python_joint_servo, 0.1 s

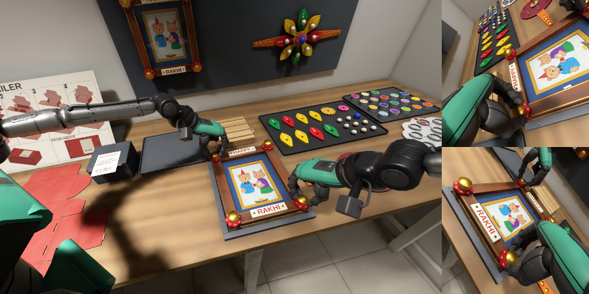R joints 122 26 -131 109 100 -19 4, 452 24 58, 1 0 -100, 35 94 0, 17, tips 13 28 124, 23 61 125, 6 60 125, -10 42 57, -22 42 51. L joints 93 81 -98 110 92 -42 -13, 493 300 59, 0 0 -100, -79 61 1, 17, tips 17 -29 124, 23 -61 126, 6 -61 125, -10 -42 56, -22 -41 51. Torso joints 221. Base. Head 30 35. Camera 142 43 478, 62 41 -67, 49 -87 -8
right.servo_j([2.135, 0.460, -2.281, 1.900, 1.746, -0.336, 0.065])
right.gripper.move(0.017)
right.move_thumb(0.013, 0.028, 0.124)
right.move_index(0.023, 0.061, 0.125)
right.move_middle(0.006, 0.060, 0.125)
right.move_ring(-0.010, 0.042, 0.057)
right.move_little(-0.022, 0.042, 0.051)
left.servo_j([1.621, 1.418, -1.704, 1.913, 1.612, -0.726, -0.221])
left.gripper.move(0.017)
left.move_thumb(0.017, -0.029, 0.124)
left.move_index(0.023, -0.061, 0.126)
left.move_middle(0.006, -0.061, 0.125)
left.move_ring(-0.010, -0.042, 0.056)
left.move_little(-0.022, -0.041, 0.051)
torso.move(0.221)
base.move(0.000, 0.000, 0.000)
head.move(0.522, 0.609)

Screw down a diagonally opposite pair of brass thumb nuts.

right.servo_j([2.192, 0.417, -2.342, 1.962, 1.296, -0.323, 0.713])
right.gripper.move(0.002)
right.move_thumb(0.019, 0.055, 0.114)
right.move_index(0.021, 0.048, 0.121)
right.move_middle(0.006, 0.049, 0.120)
right.move_little(-0.021, 0.041, 0.051)
left.servo_j([1.606, 1.381, -1.688, 1.831, 1.822, -0.774, -0.564])
left.gripper.move(0.002)
left.move_thumb(0.016, -0.057, 0.113)
left.move_index(0.021, -0.046, 0.120)
left.move_middle(0.005, -0.050, 0.120)
left.move_ring(-0.010, -0.043, 0.056)
left.move_little(-0.021, -0.041, 0.051)
torso.move(0.224)
head.move(0.522, 0.608)
